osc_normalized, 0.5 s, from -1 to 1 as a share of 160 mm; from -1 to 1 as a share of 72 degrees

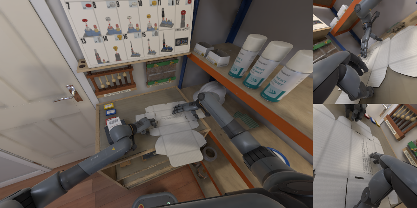R 583 -281 13, 5 -4 -100, 40 92 -2, 96, tips 18 -30 114, 33 140 100, 6 142 112, -21 141 101. L 493 -17 37, 24 -34 -91, -52 74 -42, 40, tips 17 -18 124, 26 -75 124, 6 -75 124, -13 -40 67. Base. Head -7 47. Camera 126 -8 653, 68 -8 -73, -12 -99 0

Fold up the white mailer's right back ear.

[0.003, 0.000, 0.001, 0.000, 0.000, 0.000, -1.00, 0.000, 0.000, 0.000, 0.000, 0.000, 0.000, 0.000, 0.000, 0.000, 0.000, 0.000, 0.000, 0.004, -0.006, -0.016, 0.000, 0.000, 0.000, 0.17, 0.007, 0.000, 0.000, 0.000, 0.000, 0.000, 0.000, 0.000, 0.000, 0.000, 0.000, 0.000, 0.000, 0.000, 0.000, 0.000, 0.000]
